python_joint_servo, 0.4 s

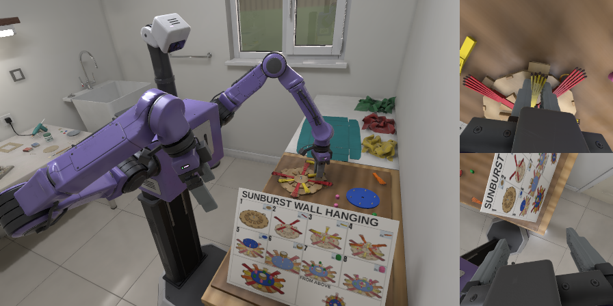R joints 149 69 72 117 -18 -118 51, 396 -245 405, 24 20 -95, 64 -77 0, 94. L joints 139 23 -12 104 -7 -37 37, 461 407 51, 0 0 -100, 61 -79 0, 19. Torso joints 713. Base. Camera 732 -595 791, -51 68 -52, 83 56 -9
right.servo_j([2.604, 1.213, 1.252, 2.045, -0.308, -2.061, 0.890])
right.gripper.move(0.094)
left.servo_j([2.422, 0.393, -0.211, 1.814, -0.115, -0.643, 0.644])
left.gripper.move(0.019)
torso.move(0.713)
base.move(0.000, 0.000, 0.000)

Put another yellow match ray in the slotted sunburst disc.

right.servo_j([2.603, 1.212, 1.252, 2.044, -0.308, -2.060, 0.890])
left.servo_j([2.392, 0.397, -0.204, 1.798, -0.115, -0.627, 0.643])
left.gripper.move(0.000)
base.move(0.000, 0.000, 0.001)
